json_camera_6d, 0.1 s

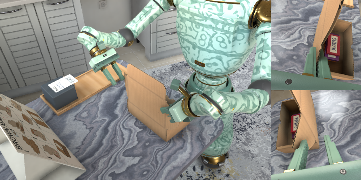R -71 -40 965, 56 83 -1, -72 48 -50, 33. L 102 66 821, -49 15 86, 73 -46 50, 2. Base. Camera 752, -5 -76 -65
{"right": {"position": [-0.071, -0.040, 0.965], "rotation": [0.408, -0.290, -0.866, -0.722, 0.477, -0.500], "gripper": 0.033}, "left": {"position": [0.102, 0.066, 0.821], "rotation": [-0.469, -0.875, -0.117, 0.734, -0.460, 0.500], "gripper": 0.002}, "base": [0.000, 0.000, 0.000]}

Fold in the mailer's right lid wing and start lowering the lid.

{"right": {"position": [-0.056, -0.037, 0.959], "rotation": [0.403, -0.293, -0.867, -0.719, 0.484, -0.498], "gripper": 0.033}, "left": {"position": [0.100, 0.066, 0.821], "rotation": [-0.474, -0.872, -0.122, 0.724, -0.465, 0.509], "gripper": 0.000}, "base": [0.000, 0.000, 0.000]}
